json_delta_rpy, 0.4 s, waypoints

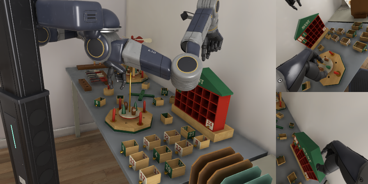R 483 -451 372, 0 0 -100, 100 0 0, 22, tips 15 21 124, 15 73 126, 7 43 74, -10 40 66, -21 39 59. L 266 -117 211, -6 2 -100, -63 77 5, 17, tips 15 -24 125, 15 -70 125, 7 -43 74, -10 -41 66, -21 -39 60. Base. Camera -473 -745 568, 77 52 -37, 57 -82 4

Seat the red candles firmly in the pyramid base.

{"right": {"position": {"x": -0.1, "y": -0.1, "z": 0.2}, "thumb": {"thumb_x": 0.1, "thumb_y": 0.1, "thumb_z": 0.0}, "index": {"index_x": 0.5, "index_y": -0.1, "index_z": -0.8}, "middle": {"middle_x": 0.0, "middle_y": 0.1, "middle_z": 0.2}, "ring": {"ring_x": 0.0, "ring_y": 0.0, "ring_z": -0.3}, "little": {"little_x": 0.2, "little_y": 0.0, "little_z": 0.0}}, "left": {"position": {"x": -4.6, "y": 9.1, "z": -80.5}, "rotation": {"roll": 0.4, "pitch": 0.3, "yaw": 0.7}, "thumb": {"thumb_x": 0.1, "thumb_y": 0.2, "thumb_z": 0.0}, "index": {"index_x": -0.1, "index_y": 0.0, "index_z": 0.0}, "middle": {"middle_x": 0.0, "middle_y": 0.0, "middle_z": 0.1}, "ring": {"ring_x": 0.0, "ring_y": 0.0, "ring_z": -0.7}, "little": {"little_x": 0.2, "little_y": 0.1, "little_z": 0.1}}}
